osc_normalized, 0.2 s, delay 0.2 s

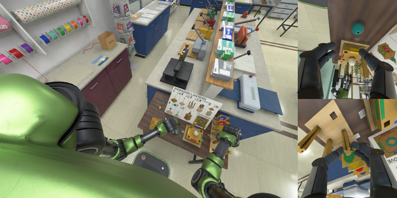R 497 -413 129, 24 0 -97, 43 90 11, 19, tips 0 -15 146, 12 17 147, -12 24 147. L 427 -75 141, 3 -41 -91, 99 12 -2, 55, tips 0 37 145, 12 -36 147, -12 -36 146. Base. Camera 97 29 984, 50 24 -83, 43 -90 0

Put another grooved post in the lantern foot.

[0.000, 0.000, 0.000, 0.000, 0.000, 0.000, 0.99, 0.000, 0.009, -0.004, 0.000, -0.029, -0.007, 0.000, 0.000, 0.000, 0.000, 0.000, 0.000, 0.000, 0.000, 0.000, 0.12, 0.000, 0.000, 0.000, 0.000, 0.000, 0.000, 0.000, 0.000, 0.000, 0.000, 0.000, 0.000]
